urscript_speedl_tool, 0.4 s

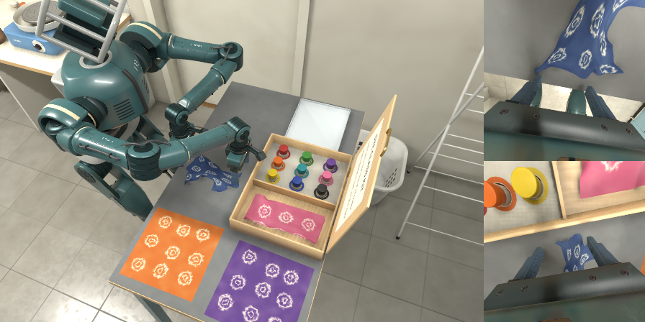R -51 1028 751, 0 100 0, -36 0 -93, 84. L -257 1057 851, -1 100 0, -39 0 -92, 85. Base. Camera 1091, -4 79 61, 100 5 0

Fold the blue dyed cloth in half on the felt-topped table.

speedl(in_tool([-0.074, 0.113, -0.091, 0.02, 0.00, -0.13]), a=5) # right
rq_move(194) # right
speedl(in_tool([0.002, -0.017, -0.036, 0.00, 0.00, 0.28]), a=5) # left
rq_move(192) # left
set_base([0.000, 0.000, 0.000])
